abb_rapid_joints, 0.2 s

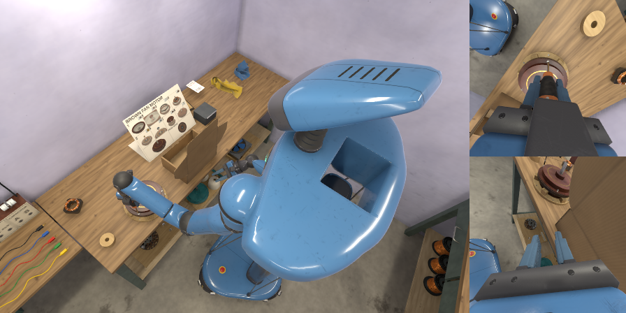R joints 4 -29 111 55 -55 66, 369 -89 128, 55 63 -55, 81 -26 52, 30. L joints 10 22 90 0 -111 112, 559 304 209, 3 0 -100, 85 53 3, 30. Torso joints 824. Base. Camera -8 502 1380, 25 -51 -83, -80 -58 11
T_ROB_R: MoveAbsJ [4.4,-29.0,110.7,54.9,-54.7,66.0], vmax, fine, tool0;
T_ROB_R: g_MoveTo 30.2;
T_ROB_L: MoveAbsJ [10.4,22.3,90.1,0.0,-110.6,111.6], vmax, fine, tool0;
T_ROB_L: g_MoveTo 30.4;
Set_torso [823.7];
Set_base [0.0,0.0,0.0];

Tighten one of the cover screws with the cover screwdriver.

T_ROB_R: MoveAbsJ [4.4,-28.9,110.7,54.8,-54.6,66.0], vmax, fine, tool0;
T_ROB_L: MoveAbsJ [10.5,21.8,89.3,0.2,-109.0,107.2], vmax, fine, tool0;
T_ROB_L: g_MoveTo 0.0;
